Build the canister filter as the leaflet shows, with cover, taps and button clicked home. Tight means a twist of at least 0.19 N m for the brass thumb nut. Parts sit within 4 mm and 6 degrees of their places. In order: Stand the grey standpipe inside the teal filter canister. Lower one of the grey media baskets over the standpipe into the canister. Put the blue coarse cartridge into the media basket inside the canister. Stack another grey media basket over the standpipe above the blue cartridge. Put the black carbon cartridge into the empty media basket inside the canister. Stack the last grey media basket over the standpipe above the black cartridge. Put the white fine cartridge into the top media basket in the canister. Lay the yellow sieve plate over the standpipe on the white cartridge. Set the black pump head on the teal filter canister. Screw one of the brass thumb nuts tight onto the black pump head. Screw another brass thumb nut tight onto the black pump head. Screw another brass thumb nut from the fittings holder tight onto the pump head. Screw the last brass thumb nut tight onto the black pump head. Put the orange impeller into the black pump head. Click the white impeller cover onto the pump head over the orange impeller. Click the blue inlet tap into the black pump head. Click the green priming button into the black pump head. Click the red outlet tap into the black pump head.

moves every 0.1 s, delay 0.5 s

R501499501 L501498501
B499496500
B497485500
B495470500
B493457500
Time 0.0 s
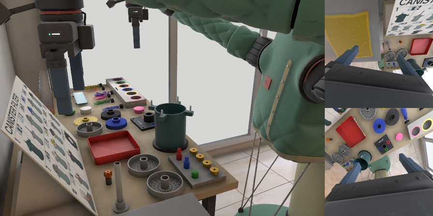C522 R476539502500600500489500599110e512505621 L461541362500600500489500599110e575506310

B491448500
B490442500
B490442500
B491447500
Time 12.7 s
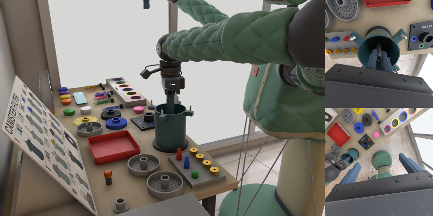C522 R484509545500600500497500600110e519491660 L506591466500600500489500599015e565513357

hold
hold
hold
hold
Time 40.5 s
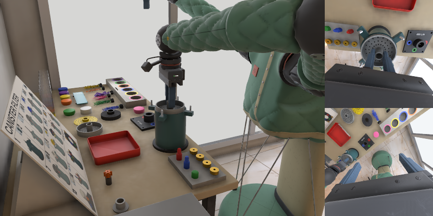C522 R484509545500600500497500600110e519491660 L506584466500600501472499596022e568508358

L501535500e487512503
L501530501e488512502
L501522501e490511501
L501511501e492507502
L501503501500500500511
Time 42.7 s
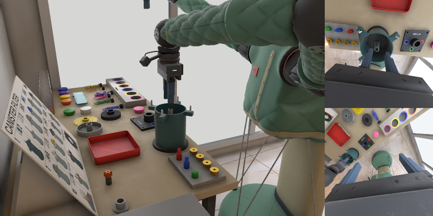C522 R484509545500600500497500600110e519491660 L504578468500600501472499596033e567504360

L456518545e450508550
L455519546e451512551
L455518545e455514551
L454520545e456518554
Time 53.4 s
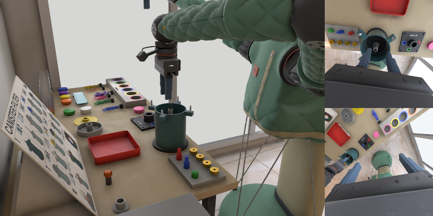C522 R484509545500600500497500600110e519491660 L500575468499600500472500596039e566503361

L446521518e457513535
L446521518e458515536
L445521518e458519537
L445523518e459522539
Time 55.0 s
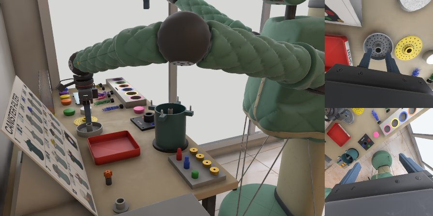C522 R484509546500600500497500600110e520491661 L428608492500600500472500596039e515519405

hold
hold
hold
L501507498
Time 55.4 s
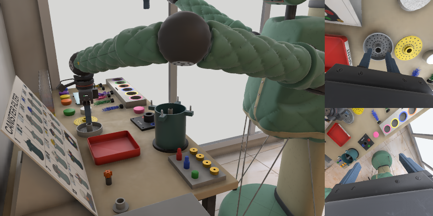C522 R484509546500600500497500600110e520491661 L428608492500600500472500596039e515519405

L501515498e494511505
L501518498
L501514499
L502509499
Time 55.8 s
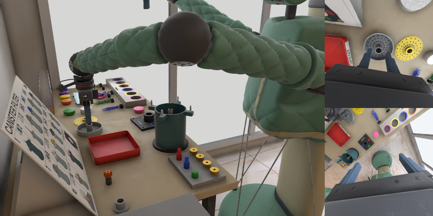C522 R484509546500600500497500600110e520491661 L428608491500600500472500596039e515520404

L502502499
hold
L501498499500500500478
hold
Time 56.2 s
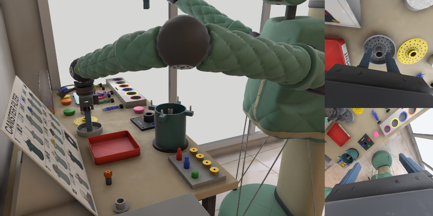C522 R484509546500600500497500600110e520491661 L428614491500600500472500596039e514521405

hold
hold
hold
hold
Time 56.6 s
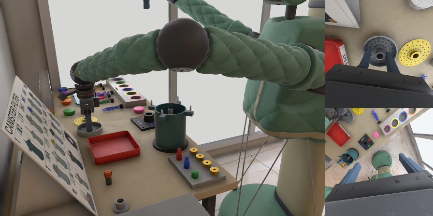C522 R484509546500600500497500600110e520491661 L428616491500600500472500596039e514523404

L502485499
L504470499
L511453497e508481496
L520446494e514476491
L531443490e521474483
L541449486e525478477
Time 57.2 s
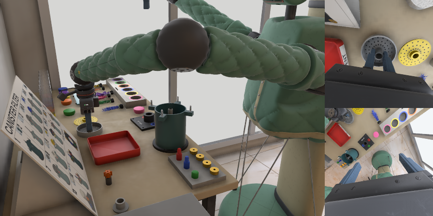C522 R484509546500600500497500600110e520491661 L428616491500600500472500596022e514523404

L549456483e529481472
L555463482e532485469
L558470481e534489469
L559473481e535491469
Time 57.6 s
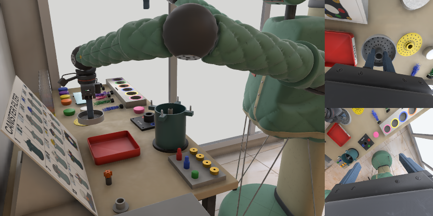C522 R484509546500600500497500600110e520490661 L432599489499600500472500596022e519514401

L562474480e537494468
L561475481e537496470
L562476480e540498470
L561480481e539501472
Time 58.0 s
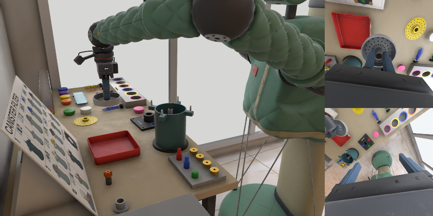C522 R484509546500600500497500600110e520491661 L449582484499600500472500596022e534503388

L557490482e535506474
L549504485e528512476
L535523490e514516484
L522536494e503518489
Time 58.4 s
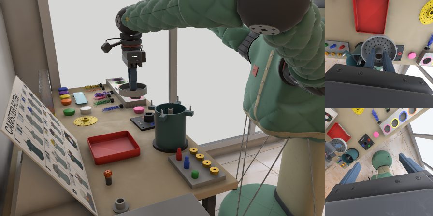C522 R484509545500600500497500600110e520491661 L474571476499600500472500596022e552499373

L510536498e495516495
L504527500e492513498
L502514501e493507501
L502503501
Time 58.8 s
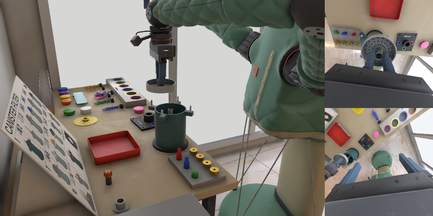C522 R484509545500600500497500600110e519491661 L498565468499600500472500596022e568501361

hold
hold
hold
hold
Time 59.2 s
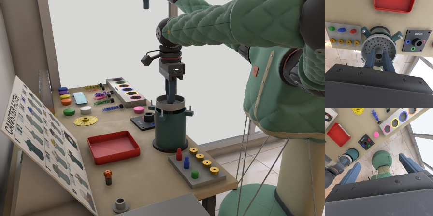C522 R484509545500600500497500600110e519491660 L506580465500600500472500596022e569507358

L500499502
hold
L500498502
hold
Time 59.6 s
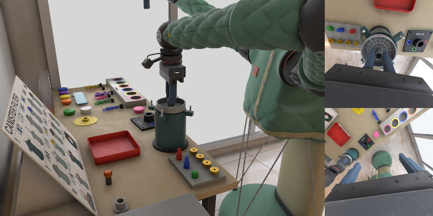C522 R484509545500600500497500600110e519491660 L506581465500600500472500596022e569507358

hold
hold
L501499501
L501500502
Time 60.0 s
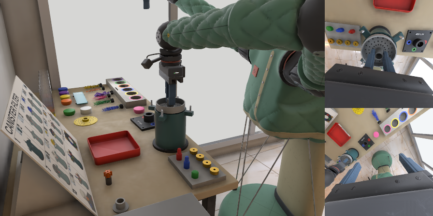C522 R484509545500600500497500600110e519491660 L506582466500600500472500596022e569507358

L501502502
L501503502
L501504501
L501503501
L501502501
hold
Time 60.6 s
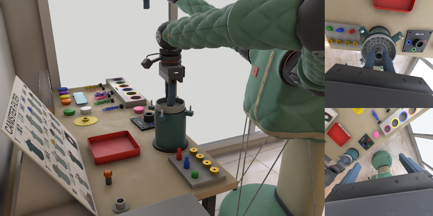C522 R484509545500600500497500600110e519491660 L506582466500600500472500596022e568507358

hold
hold
hold
hold
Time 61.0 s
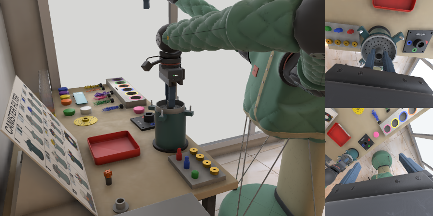C522 R484509545500600500497500600110e519491660 L506584466500600500472500596022e568508358

L502498500
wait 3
L501509501
L501519501
L501523501
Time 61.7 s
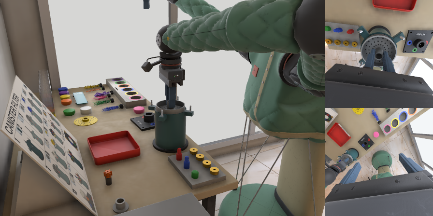C522 R484509545500600500497500600110e519491660 L506584466500600500472500596022e568508358

L500519500e491507502
L500512500e493503502
L501503501500500501511
hold
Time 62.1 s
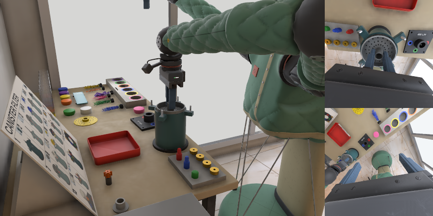C522 R484509545500600500497500600110e519491660 L506586466500600500472500596022e567509358

L501499501500500500500
hold
hold
hold
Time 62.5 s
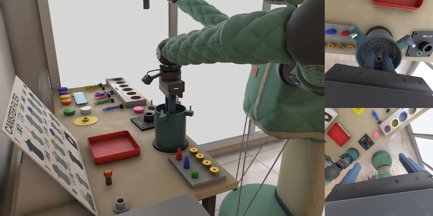C522 R484509545500600500497500600110e519491660 L506594466500600500472500596022e565511358

hold
L501486500
L501472500
L498460502
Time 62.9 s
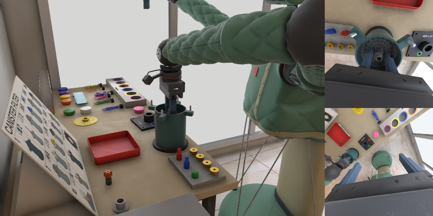C522 R484509545500600500497500600110e519491660 L506594466500600500472500596033e565511358

L492454503500500500515e500483508
L480459506e491481514
L467471508e480486519
L452485512e467491525
L443497514e459496529
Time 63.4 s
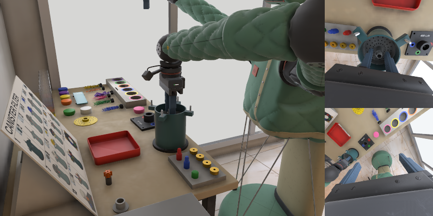C522 R484509545500600500497500600110e519491660 L506589466500600500472500596033e567510358

L439506514e456501531
L439511514e456505532
L441512514e457507533
L441512514e457510534
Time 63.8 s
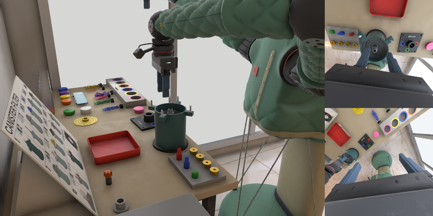C522 R484509545500600500497500600110e519491660 L500574467500600500472500596048e565503362

L440513513e457513536
L439513513e457515538
L439513514e458516540
L440513514e459519542
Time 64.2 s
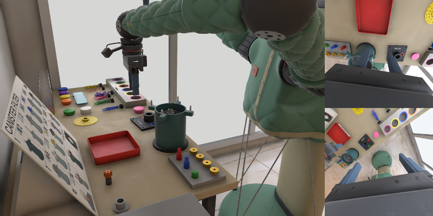C522 R484509545500600500497500600110e519491660 L472575473501600500472500596048e549502374

L440513513e460522544
L439513513e461524547
L439513513e462526550
L440514513e463529554
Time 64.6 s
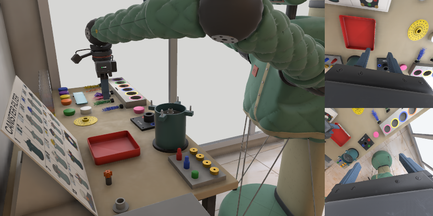C522 R484509545500600500497500600110e520491660 L449580478501600500472500596048e532505388

L442518512e464534557
L445522511e467537559
L456531508
L471537505
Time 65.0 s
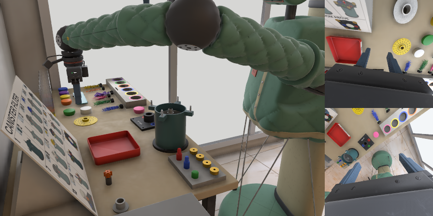C522 R484509546500600500497500600110e520491661 L420586485501600500472500596048e517512405

L486535501
L496526499
L501513499
L502503499
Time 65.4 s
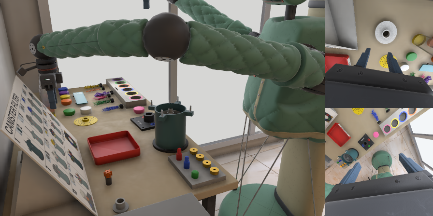C522 R484509546500600500497500600110e520491661 L394594491501600500472500596048e504522427

hold
hold
hold
hold
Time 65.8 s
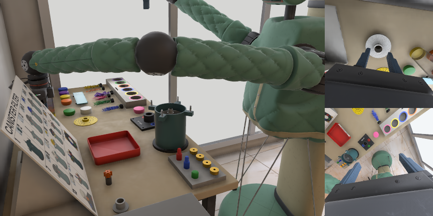C522 R484509546500600500497500600110e520490660 L386608492500600500472500596048e499533435

hold
L502498498
hold
L501498498
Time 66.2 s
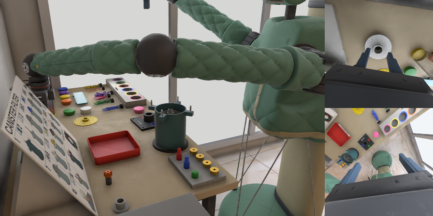C522 R484509546500600500497500600110e520491661 L386610493500600500472500596048e499534434

L501499499
hold
L501502499e495509512
L501508499e495511512
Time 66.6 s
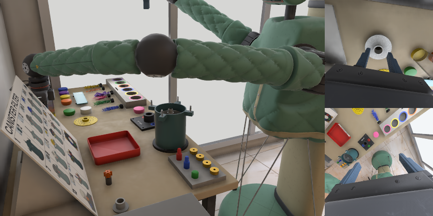C522 R484509546500600500497500600110e520490661 L386610492500600500472500596048e499534434

L501512499
L502514498
L502510498
hold
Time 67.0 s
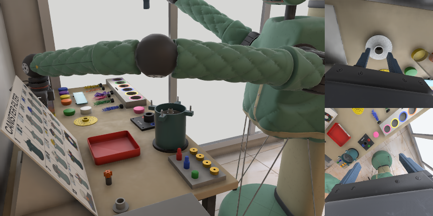C522 R484509546500600500497500600110e520491661 L386610492500600500472500596048e499534434

L501498499
L501497499500500500478
hold
hold
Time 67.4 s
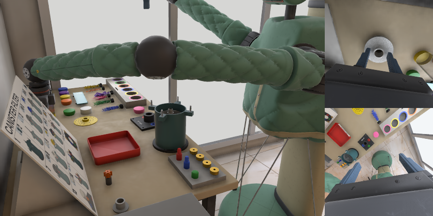C522 R484509546500600500497500600110e520490661 L386615492500600500472500596048e499536434

hold
hold
L501499499500500500495
hold
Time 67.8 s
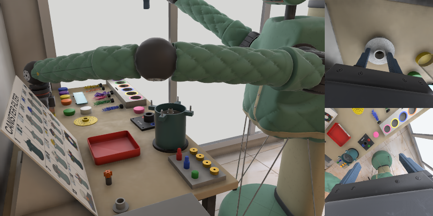C522 R484509546500600500497500600110e520490661 L386616491500600500472500596048e498537434

hold
L506490499
L512481497
L527474493e508484481
L542472491e515477468
L552471488e520475461
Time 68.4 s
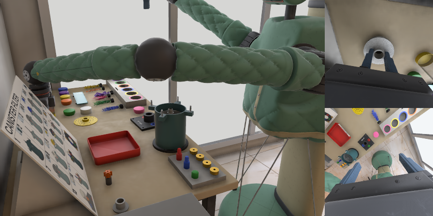C522 R484509546500600500497500600110e520490661 L386616491500600500472500596031e498537435

L556472488e523478460
L558474487e525481460
L558475487e525482463
L559475487e527483464
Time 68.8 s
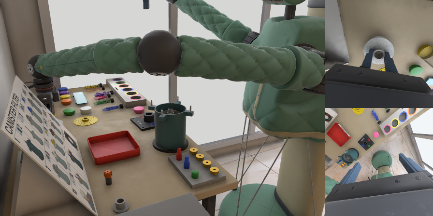C522 R484509546500600500497500600110e520490660 L391610490500600500472500596031e501531428

L560474488e528484466
L558475488e528487469
L559473487e530487469
L560473487e531489470
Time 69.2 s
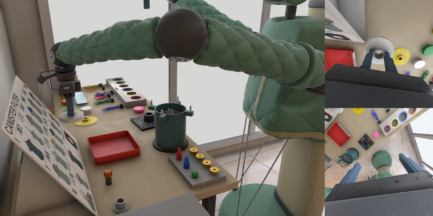C522 R484509546500600500497500600110e520491661 L417598485499600500472500596031e513518408

L559474488e531490472
L559475488e532491473
L559474487e533492474
L559474487e534494474
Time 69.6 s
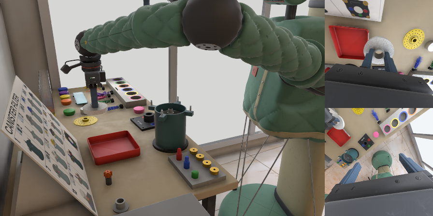C522 R484509546500600500497500600110e520491661 L442588480499600500472500596031e527509392

L559474488e535496475
L560478488e534499476
L559484489e534502476
L550497490e526506481
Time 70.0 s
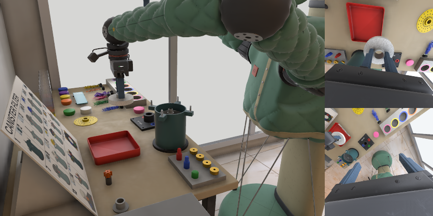C522 R484509545500600500497500600110e520491661 L466577474499600500472500596031e543503378

L540511492
L525526495
L515536498
L507534500e492513498
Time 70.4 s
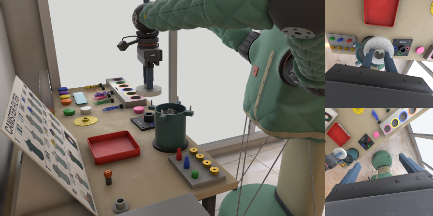C522 R484509545500600500497500600110e520491660 L490568469499600500472500596031e560500366

L503525501
L502512501
hold
hold
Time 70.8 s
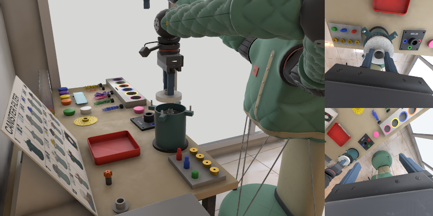C522 R484509545500600500497500600110e519491660 L505575466500600500472500596031e569504359

hold
hold
hold
L500499502
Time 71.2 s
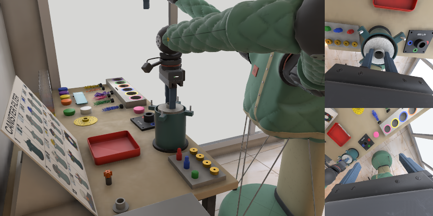C522 R484509545500600500497500600110e519491660 L506585466500600500472500596031e568508358

L500498503
hold
hold
hold
L501499500
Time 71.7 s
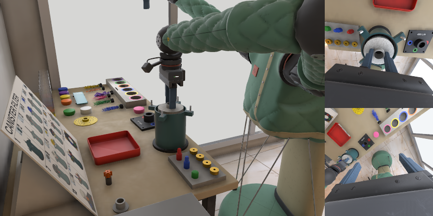C522 R484509545500600500497500600110e519491660 L506585466500600500472500596031e568508358

L501501500
L501502500
L501503501
L501504501
L501505501
L501504500
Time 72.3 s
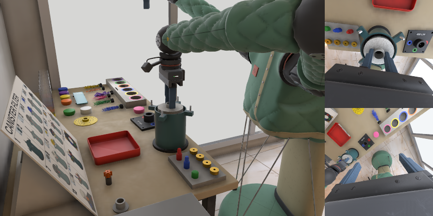C522 R484509545500600500497500600110e519491660 L506585466500600500472500596031e567508358

L501504500
L501504501
L501504501
L501504501
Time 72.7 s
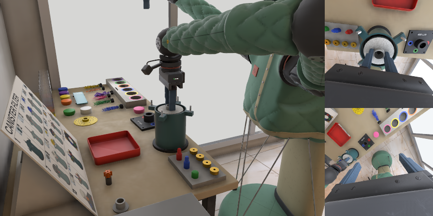C522 R484509545500600500497500600110e519491660 L506587466500600500472500596031e567509358

L501504501
L500505501
L500505501
L501504500e495500503
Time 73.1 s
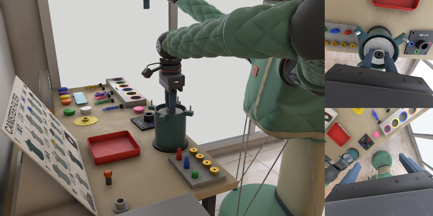C522 R484509545500600500497500600110e519491660 L506589466500600500472500596031e566510358

L501502500
L501500501500500500511
hold
hold
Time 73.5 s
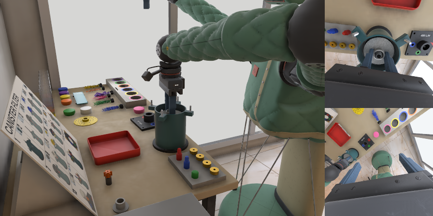C522 R484509545500600500497500600110e519491660 L506592466500600500472500596031e565511358

hold
hold
hold
L501486501
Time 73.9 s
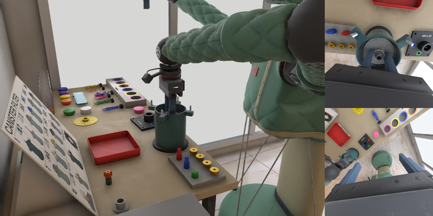C522 R484509545500600500497500600110e519491661 L506593466500600500472500596031e565511358

L500471501
L496459504
L490456508500500500503e496481511
L477464515e483479520
L464477522
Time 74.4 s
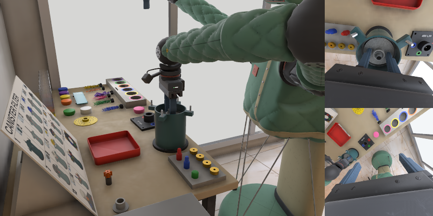C522 R484509545500600500497500600110e519491661 L506593466500600500472500596042e565511358

L453496528499500500500
L446508532e449497539
L445515533e449501542
L444517533e450505543
